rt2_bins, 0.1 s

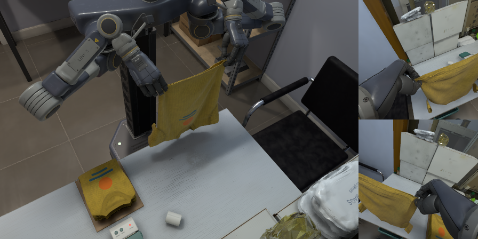R 340 -128 402, 11 37 -92, 99 0 12, 0, tips 17 49 120, 22 60 126, 4 54 124, -12 52 122, -28 54 109. L 338 133 402, 11 -37 -92, -99 0 -12, 0, tips 15 -46 122, 17 -58 125, 4 -54 124, -12 -51 122, -27 -53 109. Base. Camera 875 -441 1070, -48 36 -80, 52 85 7

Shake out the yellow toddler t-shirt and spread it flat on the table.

0 120 128 122 127 136 130 255 128 128 128 128 128 128 128 128 128 128 128 128 128 128 128 119 129 123 129 135 125 255 128 128 128 128 128 128 128 128 128 128 128 128 128 128 128 128 128 128
